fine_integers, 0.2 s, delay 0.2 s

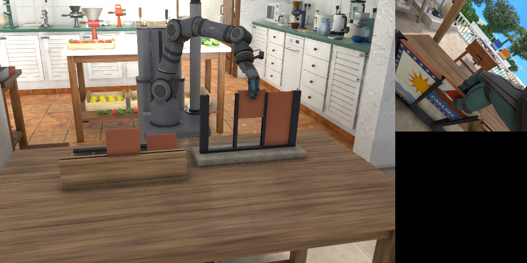R 476 257 1007, 4 1 -100, 100 0 4, 4, tips 12 29 104, 20 45 105, 5 46 105. Base. Camera 1632 -156 1339, -92 18 -36, 19 98 1
47628,25744,100720,22064,22027,559,350,1231,2928,10406,1952,4523,10544,533,4554,10521,0,0,0

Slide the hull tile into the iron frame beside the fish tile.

47621,25627,91622,22077,22021,560,0,1355,4012,10054,1840,3960,10247,486,4028,10211,2,1,1
